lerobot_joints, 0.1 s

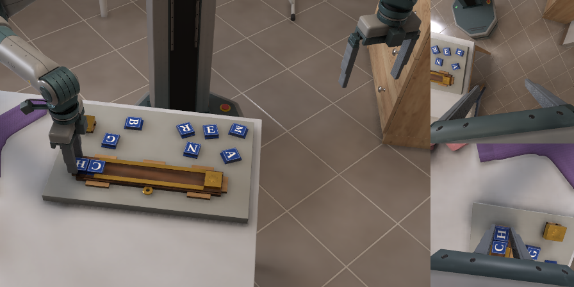R joints 64 64 -69 99 78 -89 -35, 576 -451 54, 1 0 -100, -93 37 -1, 40. L joints 108 34 -95 76 -77 99 -138, 699 255 319, 0 0 -100, 0 100 0, 128. Torso joints 675. Base. Camera 1513 -417 1133, -63 23 -74, 28 96 6
{"right_j1.pos": 64.2, "right_j2.pos": 63.6, "right_j3.pos": -69.1, "right_j4.pos": 99.1, "right_j5.pos": 78.3, "right_j6.pos": -88.9, "right_j7.pos": -35.0, "right_grip.pos": 31, "left_j1.pos": 107.9, "left_j2.pos": 34.2, "left_j3.pos": -95.0, "left_j4.pos": 75.6, "left_j5.pos": -77.0, "left_j6.pos": 98.6, "left_j7.pos": -138.2, "left_grip.pos": 100, "t1.pos": 675.2, "forward.pos": 0.0, "left.pos": 0.0, "turn_left.pos": 0.0}

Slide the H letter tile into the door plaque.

{"right_j1.pos": 64.8, "right_j2.pos": 61.2, "right_j3.pos": -69.2, "right_j4.pos": 98.6, "right_j5.pos": 78.0, "right_j6.pos": -90.0, "right_j7.pos": -33.3, "right_grip.pos": 23, "left_j1.pos": 107.9, "left_j2.pos": 34.2, "left_j3.pos": -95.0, "left_j4.pos": 75.6, "left_j5.pos": -77.0, "left_j6.pos": 98.6, "left_j7.pos": -138.2, "left_grip.pos": 100, "t1.pos": 675.1, "forward.pos": 0.2, "left.pos": 0.1, "turn_left.pos": 0.0}
